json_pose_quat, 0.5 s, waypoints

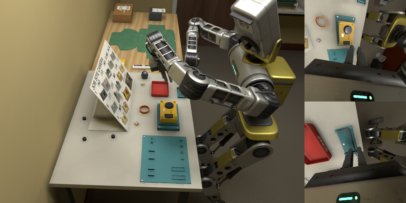R 283 -172 37, 0 1 -100, -100 -1 0, 14. L 400 2 236, -34 2 -94, -94 9 34, 12. Base. Camera 476 947 942, 0 -75 -67, -100 -3 4
{"right": {"position": [0.283, -0.172, 0.037], "rotation": [0.002, -0.710, 0.705, 0.003], "gripper": 0.014}, "left": {"position": [0.400, 0.002, 0.236], "rotation": [0.120, 0.662, -0.729, -0.126], "gripper": 0.012}, "base": [0.000, 0.000, 0.000]}

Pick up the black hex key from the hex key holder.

{"right": {"rotation": [0.002, -0.710, 0.704, 0.003]}, "left": {"position": [0.443, 0.036, 0.235], "rotation": [0.309, 0.851, -0.401, -0.141]}}
